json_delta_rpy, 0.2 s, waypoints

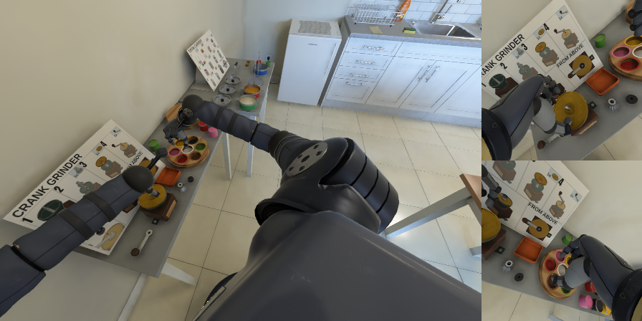R 605 -324 190, 0 0 -100, 95 30 0, 27, tips 15 17 124, 15 76 126, 7 43 74, -10 40 66, -21 40 59. L 553 -123 158, 2 -12 -99, -98 -18 0, 39, tips 15 -9 116, 15 -84 116, 6 -44 74, -10 -41 66, -21 -39 60. Base. Camera 95 -62 730, 37 -50 -78, -80 -59 0

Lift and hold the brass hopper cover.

{"right": {"position": {"x": 0.0, "y": 0.7, "z": 0.4}, "rotation": {"roll": 0.0, "pitch": 0.0, "yaw": 0.1}, "thumb": {"thumb_x": 0.1, "thumb_y": 0.4, "thumb_z": 0.0}, "middle": {"middle_x": 0.0, "middle_y": 0.0, "middle_z": 0.1}, "ring": {"ring_x": 0.0, "ring_y": 0.1, "ring_z": 0.2}, "little": {"little_x": 0.3, "little_y": 0.0, "little_z": 0.0}}, "left": {"position": {"x": 0.1, "y": 0.7, "z": -6.4}, "rotation": {"roll": -0.5, "pitch": -0.6, "yaw": -0.2}, "thumb": {"thumb_x": 0.5, "thumb_y": 0.1, "thumb_z": -0.3}, "index": {"index_x": 0.0, "index_y": -0.1, "index_z": -0.1}, "middle": {"middle_x": 0.2, "middle_y": 0.5, "middle_z": 0.1}, "ring": {"ring_x": 0.0, "ring_y": 0.0, "ring_z": -0.5}, "little": {"little_x": 0.2, "little_y": 0.0, "little_z": -0.3}}, "base": {"forward": -0.1, "left": 0.0, "turn_left": 0.0}}
